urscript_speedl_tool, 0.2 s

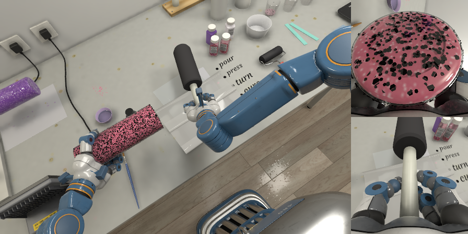R 18 635 359, -15 60 78, 98 -2 20, 10, tips 0 -20 115, 16 20 116, -17 5 116. L -257 530 170, 8 42 90, -26 -86 43, 74, tips 0 49 116, 16 -47 117, -15 -49 117. Camera 748, -9 90 44, 99 10 0

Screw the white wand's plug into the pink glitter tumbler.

speedl(in_tool([0.090, 0.070, -0.043, 0.50, 0.01, -0.51]), a=5) # right
rq_move(255) # right
set_thumb([0.000, 0.000, 0.000]) # right
set_index([0.000, 0.000, 0.000]) # right
set_middle([0.000, 0.000, 0.000]) # right
speedl(in_tool([0.000, 0.000, 0.000, 0.00, 0.00, 0.00]), a=5) # left
rq_move(122) # left
set_thumb([0.000, 0.000, 0.000]) # left
set_index([0.000, 0.000, 0.000]) # left
set_middle([0.000, 0.000, 0.000]) # left
